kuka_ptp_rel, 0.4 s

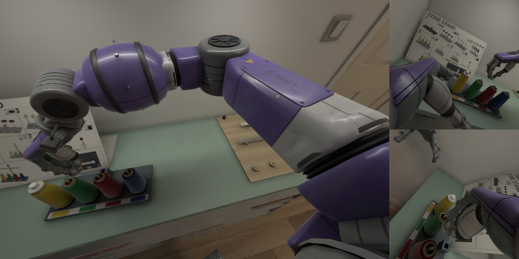R joints 122 11 -95 94 84 -50 17, 467 163 176, -1 0 -100, 35 94 -1, 7, tips 15 34 124, 24 58 125, 6 54 125, -10 43 56. L joints 136 120 -119 104 146 -56 -15, 337 394 176, 6 -86 -50, -100 -7 0, 96, tips 15 12 123, 21 -106 124, 4 -106 125, -13 -107 122. Torso joints 409. Base. Head -29 46. Camera 164 -39 491, 61 -34 -72, -48 -87 0

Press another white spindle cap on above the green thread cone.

R: PTP_REL {A1 -0.76, A2 -5.50, A3 -0.78, A4 -5.24, A5 0.80, A6 1.19, A7 -1.83}
R: GRIP(0.0)
R: SET_thumb({thumb_x -0.1, thumb_y -1.2, thumb_z 0.3})
L: PTP_REL {A1 -0.07, A2 0.07, A3 0.35, A4 0.14, A5 -0.03, A6 -0.07, A7 0.20}
SET_torso({t1 -1.3})
